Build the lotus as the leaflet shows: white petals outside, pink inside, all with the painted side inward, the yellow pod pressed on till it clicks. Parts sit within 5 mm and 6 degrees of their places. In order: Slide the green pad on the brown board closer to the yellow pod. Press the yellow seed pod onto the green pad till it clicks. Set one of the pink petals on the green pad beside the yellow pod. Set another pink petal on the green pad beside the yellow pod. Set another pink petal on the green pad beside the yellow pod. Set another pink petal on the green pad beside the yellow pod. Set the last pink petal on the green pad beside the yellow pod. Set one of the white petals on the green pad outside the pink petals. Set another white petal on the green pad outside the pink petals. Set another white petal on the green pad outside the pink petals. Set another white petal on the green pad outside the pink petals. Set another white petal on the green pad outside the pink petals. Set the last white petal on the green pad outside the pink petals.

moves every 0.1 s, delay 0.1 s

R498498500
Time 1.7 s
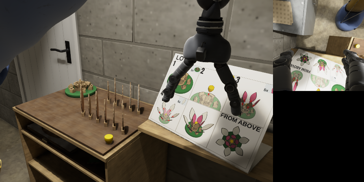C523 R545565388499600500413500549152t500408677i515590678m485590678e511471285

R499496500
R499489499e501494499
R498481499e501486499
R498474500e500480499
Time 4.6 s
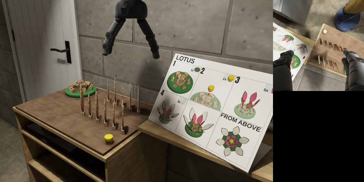C523 R493545452499600500404499527152t500408677i515590678m485590678e484451344

B497574555
B497574555
B498575556
B498573554
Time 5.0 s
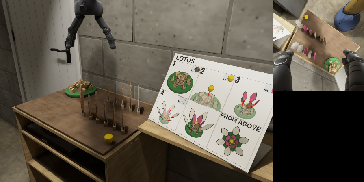C523 R450545487499600499401499512152t500408677i515590678m485590678e458451379

B498571552
B498566550
B498564548
B498559544
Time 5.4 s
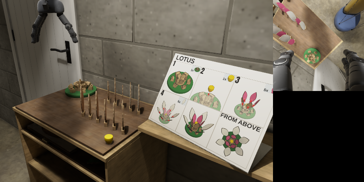C523 R398545517500600499400500495152t500408677i515590678m485590678e422451414

B499554540
B499548536
B499542531
B499534525
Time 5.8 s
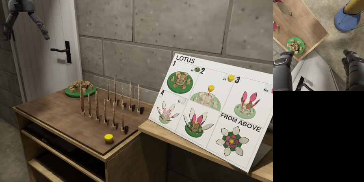C523 R365545530500600499401500484152t500408677i515590678m485590678e403451428

B500527520
B500519514
B500511508
hold
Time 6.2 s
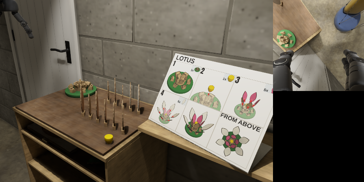C523 R345545536500600499402500478152t500408677i515590678m485590678e389452437

hold
hold
hold
hold
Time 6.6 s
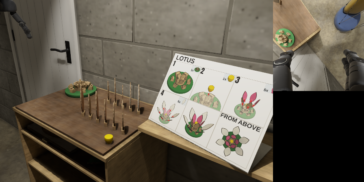C523 R344545537500600499402499478152t500408677i515590678m485590678e387452438

R506500500t500502500e497493496
R517504502t500507503i500495502m500495502e491482492
R533510506502500499500t500503500i500497500m500497500e484472487
R545516509505500497500t500505502i500495502m500495502e482470486
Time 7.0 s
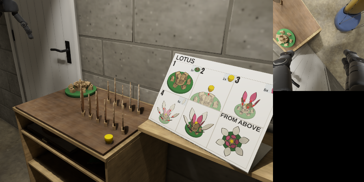C523 R347546537500600499402499478152t500411677i515590678m485590678e385447436

R554521511508500494500t500513503i500490503m500490503e494488485
R557527512511500493500t500500499i500500499m500500499e509511485
R558535513512503493500t500504501i500496501m500496501
R556538512510507494500t500494498i500505498m500505498
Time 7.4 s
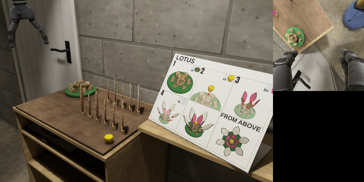C523 R371558543507599510403509479141t500418679i515582680m485582680e384444429

R553539510504513499500t500494498i500504498m500504498
R551538508498517504500
R549534506492517507500t500497498
R543527504490515507500
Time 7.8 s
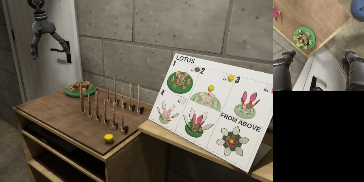C523 R391572547508599512401508495150t500413677i515586679m485586679e389453433

R532518503493510505500
R520511501497505502500
R509504499
hold
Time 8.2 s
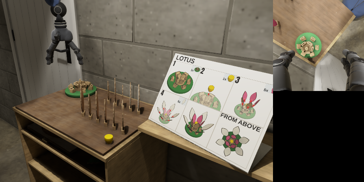C523 R406582549500600500400500509152t500412676i515587678m485587678e391460443

hold
hold
hold
R500498499
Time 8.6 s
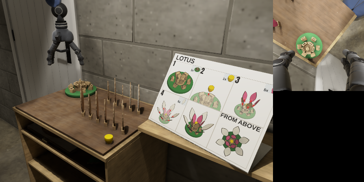C523 R407582549501600500400501510152t500412676i515587678m485587678e391461444

R499497498
R498496498
hold
hold
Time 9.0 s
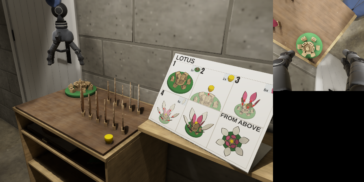C523 R407582549501600500400501510152t500412676i515587678m485587678e391461444

R499498499
hold
R501500499
R507506501501499499500
R515515503502499499500
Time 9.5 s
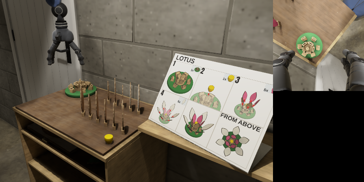C523 R407582549501600500400501510152t500412676i515587678m485587678e391461444

R525526504502500499500
R530533504
R528535503500500500500
R521531501498501501500
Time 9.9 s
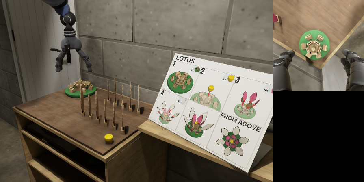C523 R418594551501600502400501509152t500412676i515587678m485587678e393467447

R511523500
R503515499
hold
R499500498
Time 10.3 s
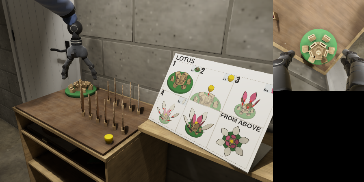C523 R422604552500600500401500510152t500412676i515587678m485587678e395475451

hold
R499499499
hold
hold
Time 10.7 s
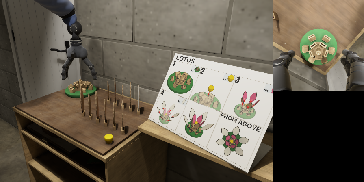C523 R422604552500600500401500510152t500412676i515587678m485587678e395475451

R498498498
hold
hold
R499498499
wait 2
R499504499
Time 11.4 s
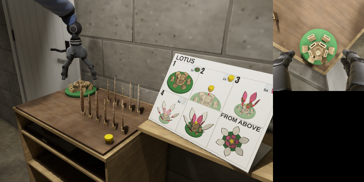C523 R422604552500600500401500510152t500412676i515587678m485587678e395475451

R499512499
R499520499
R500523499500500499500t500504500i500497500m500497500
R500520498t500512500i500489500m500489500
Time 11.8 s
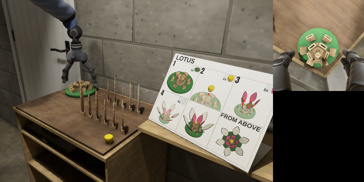C523 R422611552500600500401500510152t500412676i515587678m485587678e396479452

R499515498t500513500i500488500m500488500
R498508499t500509500i500489500m500489500
Rt500499502i500500501m500500501
Rt500503503i500499502m500498502
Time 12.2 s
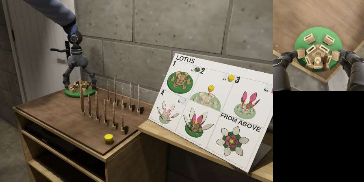C523 R422616552501600500401501510135t500419676i515577678m485577678e397483454

Rt500508503i500495502m500495502
R499499498t500511502i500493501m500493501
R495498491500498500500i500493501m500493501
R489498482500495500500t500511502i500492501m500492501
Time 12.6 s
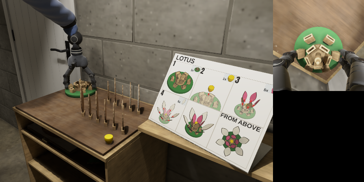C523 R422617552501600500400501510135t500420677i515577679m485577679e397483454

R482497471500492501500t500513502
R477497463500490501500i500494501m500491502
R475497459500489501500t500513502i500495501m500489502
R474497458500488501500t500513502i500495500m500486502
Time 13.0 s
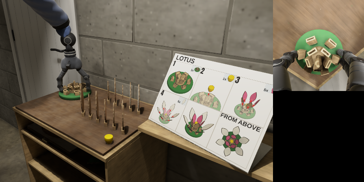C523 R415617540502600500400502498129t500422677i515569680m485578678e396474447

R474498458500488501500t500514502i500496500m500484502
R475498459500489501500t500515502i500496500m500483502
R475498459499489501500t500517501i500496500m500482502
R476498461499489501500
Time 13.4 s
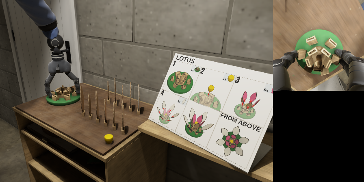C523 R405617523502600501402502481125t500423677i515564680m485578678e393462437

R480498468499491501500t500518502i500497500m500480503
R485498476500494501500t500515502i500499500m500481503
R491498487500496501500t500512502i500502500m500483503
R496498493t500510502i500504500m500484503
